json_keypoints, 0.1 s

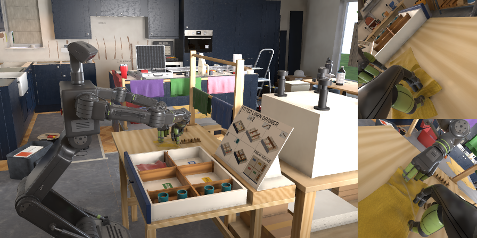R 568 9 48, 1 1 -100, 7 100 1, 40, tips 15 20 125, 24 75 125, 6 75 126, -10 40 66, -22 39 59. L 514 140 15, 0 -2 -100, 27 96 -2, 15, tips 16 -32 123, 23 -62 125, 6 -62 124, -10 -41 60, -21 -40 55. Base. Camera -101 -1676 717, 36 89 -28, 93 -38 0
{"right": {"points": [567.5, 7.5, 168.2, 566.2, -20.8, 47.7, 570.5, 39.2, 48.6], "thumb": [14.9, 19.5, 124.5], "index": [24.1, 74.5, 125.4], "middle": [5.8, 74.7, 125.5], "ring": [-9.6, 39.8, 66.1], "little": [-21.5, 39.3, 59.4]}, "left": {"points": [514.0, 142.1, 134.8, 518.8, 156.8, 14.5, 509.4, 123.2, 15.1], "thumb": [15.5, -32.3, 123.4], "index": [23.3, -62.3, 125.0], "middle": [6.0, -62.2, 124.4], "ring": [-10.1, -40.9, 60.5], "little": [-21.4, -40.1, 54.6]}, "base": [0.0, 0.0, 0.000]}

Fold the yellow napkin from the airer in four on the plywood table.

{"right": {"points": [567.8, 7.6, 167.9, 566.4, -20.5, 47.5, 570.7, 39.1, 48.4], "thumb": [15.0, 19.4, 124.5], "index": [24.0, 74.4, 126.1], "middle": [5.8, 74.9, 125.6], "ring": [-9.7, 40.0, 65.5], "little": [-21.3, 39.3, 59.5]}, "left": {"points": [513.1, 142.9, 136.2, 518.5, 160.1, 16.0, 508.0, 122.4, 16.5], "thumb": [14.7, -30.2, 123.9], "index": [23.3, -64.3, 126.0], "middle": [6.0, -64.2, 125.4], "ring": [-10.1, -40.9, 62.5], "little": [-21.4, -40.1, 56.6]}}
